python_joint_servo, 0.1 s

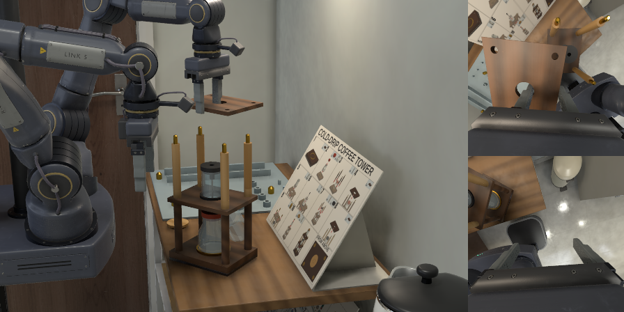R joints -1 -22 -10 120 -24 80 7, 241 -335 293, 0 0 -100, -20 -98 0, 110. L joints -43 31 -2 74 -14 88 -8, 417 -28 357, 0 0 -100, -78 -62 0, 49. Torso joints 506. Base. Camera 172 -1631 712, 18 94 -28, 98 -19 -1
right.servo_j([-0.026, -0.383, -0.177, 2.086, -0.417, 1.398, 0.129])
right.gripper.move(0.110)
left.servo_j([-0.749, 0.548, -0.026, 1.287, -0.251, 1.543, -0.135])
left.gripper.move(0.049)
torso.move(0.506)
base.move(0.000, 0.000, 0.000)

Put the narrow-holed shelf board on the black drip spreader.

right.servo_j([-0.026, -0.383, -0.178, 2.086, -0.417, 1.398, 0.128])
left.servo_j([-0.833, 0.628, -0.013, 1.181, -0.229, 1.593, -0.002])
left.gripper.move(0.038)
